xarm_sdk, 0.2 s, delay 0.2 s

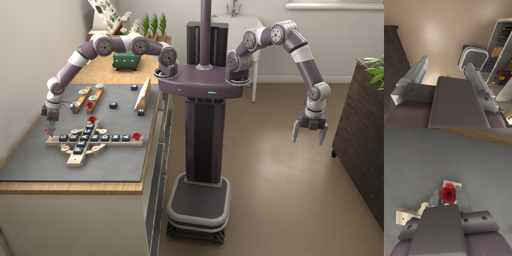R 441 -658 101, 18 -28 -94, -84 -55 0, 37. L 398 502 160, 0 0 -100, 0 -100 0, 94. Base. Camera 1554 222 932, -82 -15 -55, -18 98 0
right.set_servo_cartesian([440.9, -657.6, 100.7, -179.9, -19.6, -57.0])
right.set_gripper_position(334)
left.set_servo_cartesian([398.0, 502.4, 160.4, 180.0, 0.1, 0.0])
left.set_gripper_position(850)
base.move(0.0, 0.0, 0.0)

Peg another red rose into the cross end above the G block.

right.set_servo_cartesian([436.1, -658.8, 94.1, -179.9, -19.6, -57.0])
right.set_gripper_position(327)
left.set_servo_cartesian([397.8, 502.4, 160.5, 180.0, 0.1, 0.0])
